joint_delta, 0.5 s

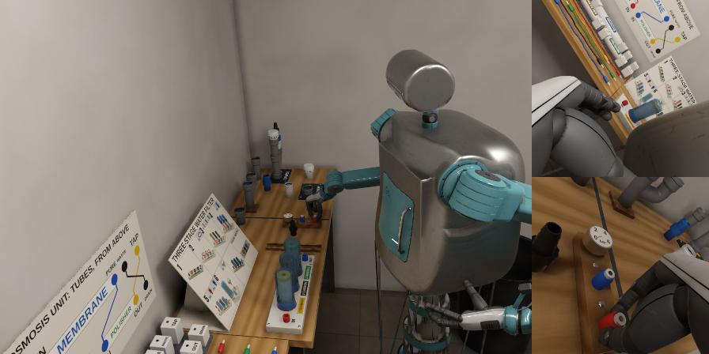R joints -35 26 29 108 7 -58 55, 220 -562 42, 0 0 -100, 49 -87 1, 6, tips 15 31 125, 16 62 126, 6 43 74. L joints -66 -13 38 121 118 -82 -12, 63 203 218, 24 -97 3, -91 -22 34, 96, tips 15 12 123, 21 -106 124, 4 -106 125. Torso joints 419. Base. Camera 588 1044 1017, -10 -90 -42, -98 15 -9

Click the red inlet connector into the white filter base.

R485512525557525447496494t504531486i505471486m500500495 Lt500500500 B500500500
